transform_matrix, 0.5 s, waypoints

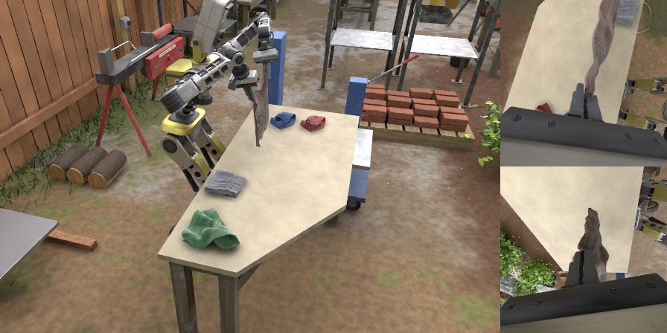R 366 -231 1094, 25 34 -91, -97 2 -26, 4. L 359 31 1087, 25 -48 -84, -97 -8 -24, 3. Base. Camera 831 -1738 1803, -25 79 -56, 95 30 1
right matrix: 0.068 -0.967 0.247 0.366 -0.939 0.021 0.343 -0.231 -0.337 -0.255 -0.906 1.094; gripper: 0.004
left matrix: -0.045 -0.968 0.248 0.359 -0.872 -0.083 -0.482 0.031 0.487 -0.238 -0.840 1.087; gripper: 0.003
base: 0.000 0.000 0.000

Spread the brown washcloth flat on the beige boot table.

right matrix: 0.067 -0.973 0.221 0.316 -0.939 0.013 0.344 -0.236 -0.338 -0.230 -0.913 1.058
left matrix: -0.036 -0.979 0.203 0.308 -0.829 -0.084 -0.553 0.030 0.558 -0.188 -0.808 1.048
